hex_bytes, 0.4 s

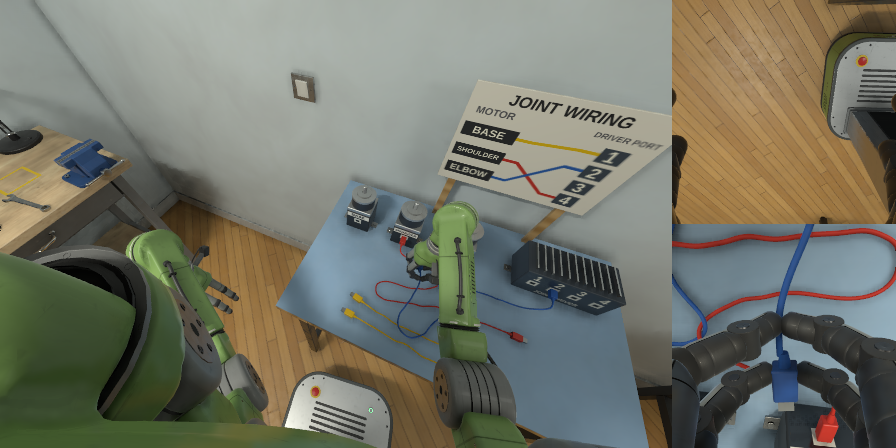R 244 678 324, -3 100 2, -98 -3 20, 0, tips 19 -8 144, 18 6 143, -18 14 146, -18 -14 146. L -357 690 254, 0 100 0, 96 0 -26, 126, tips 18 74 147, 18 -74 147, -18 -74 147, -18 74 147. Base. Camera 775, 0 81 59, 100 0 0

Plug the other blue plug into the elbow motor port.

7023D58F080A7F0A88FFF8008008008008008008008008008008008008028057FE800800800000800800800800800800800800800800800800800800800
